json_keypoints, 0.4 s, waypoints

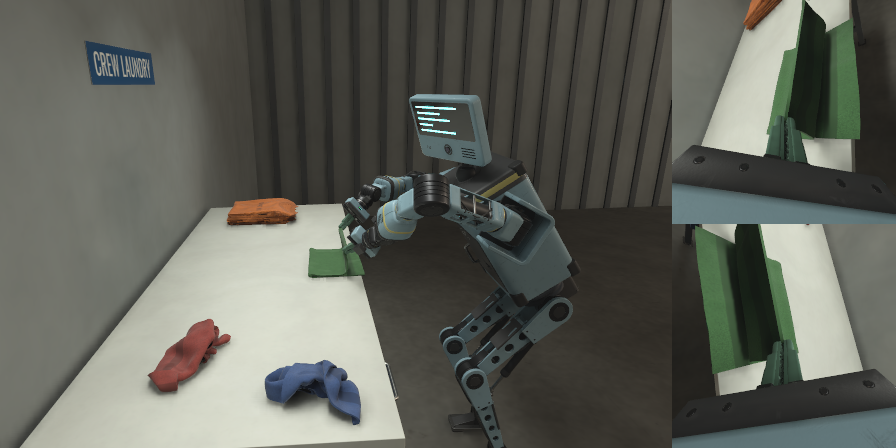R 562 -272 913, 65 52 -56, 65 1 76, 3. L 564 -2 909, 57 -65 -50, -66 1 -75, 3. Base. Camera 679 1553 1489, -5 -95 -29, -100 6 -2
{"right": {"points": [484.2, -334.0, 980.4, 554.5, -272.2, 904.5, 569.1, -272.0, 921.5]}, "left": {"points": [495.3, 76.0, 969.5, 556.2, -1.8, 900.5, 571.0, -2.0, 917.5]}, "base": [0.0, 0.0, 0.000]}

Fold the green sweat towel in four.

{"right": {"points": [523.0, -333.8, 1023.2, 588.7, -272.7, 942.9, 602.9, -272.5, 957.0]}, "left": {"points": [534.7, 76.1, 1012.3, 590.4, -1.7, 939.1, 604.8, -1.9, 953.0]}}
